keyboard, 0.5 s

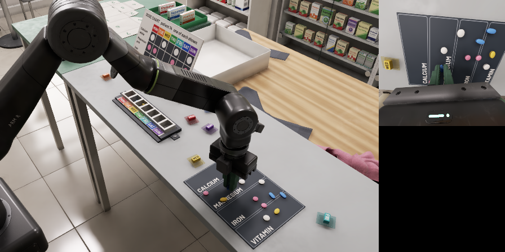R 102 700 609, 0 100 0, 74 0 -67, 8. Base. Camera 729, 0 64 77, 100 1 0

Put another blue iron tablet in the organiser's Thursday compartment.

> a35 r26 w89 e21 x3
